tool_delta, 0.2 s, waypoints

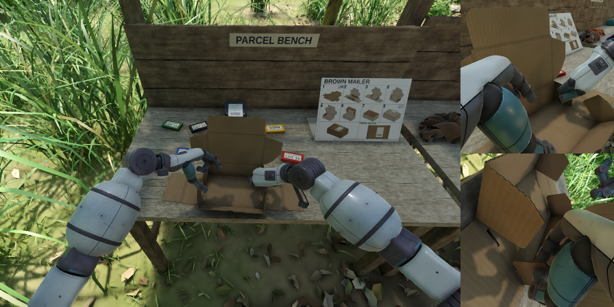R 131 718 555, 5 79 61, -100 2 7, 0, tips 24 47 132, 28 65 135, 9 56 79. L -68 628 493, 57 81 -13, -51 23 -83, 48, tips 21 -11 154, 21 -105 154, 9 -54 93. Base. Head 0 46. Camera 765, 0 72 70, 100 0 0

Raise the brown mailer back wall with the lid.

R503500503500500500500t502514493i502487491m500500500 L500521497517530485501t501500500i500500500m500500500 E499500
